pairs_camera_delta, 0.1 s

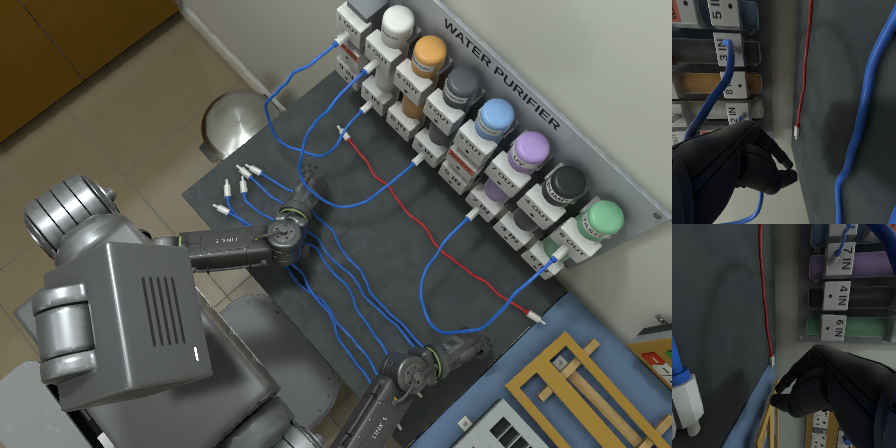R 289 256 1206, 71 43 56, 51 -86 2, 0, tips 13 31 105, 14 47 106, 6 36 63, -8 34 55, -18 33 50. L -64 -103 1306, -28 -52 81, -81 58 9, 0, tips 13 -32 104, 14 -47 105, 6 -37 63, -9 -34 56, -18 -33 50. Base. Camera 1286, 0 -26 -97

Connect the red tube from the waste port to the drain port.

R: position x=+52 y=-35 z=+21 rotation rx=-5.0 ry=-2.6 rz=+2.2 grip=+1 thumb thumb_x=+0 thumb_y=+0 thumb_z=+1 index index_x=+0 index_y=+0 index_z=-1 middle middle_x=+0 middle_y=+0 middle_z=+0 ring ring_x=+0 ring_y=+0 ring_z=+1 little little_x=+0 little_y=+1 little_z=+0 | L: position x=+41 y=-47 z=+19 rotation rx=-4.0 ry=-4.8 rz=-0.3 thumb thumb_x=+0 thumb_y=+0 thumb_z=+0 index index_x=+0 index_y=+0 index_z=+0 middle middle_x=+0 middle_y=+0 middle_z=+0 ring ring_x=+0 ring_y=+0 ring_z=+0 little little_x=+0 little_y=+0 little_z=+0 | base forward=+0 left=+0 turn_left=+0.0
